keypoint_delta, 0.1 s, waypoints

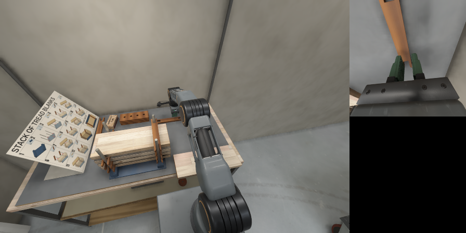R -5 655 667, -1 100 8, -19 -8 98, 21. Base. Head -12 46. Camera 727, 0 72 70, 100 0 0

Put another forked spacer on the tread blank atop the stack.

R476497495508498457496501519 B501500500 E500500
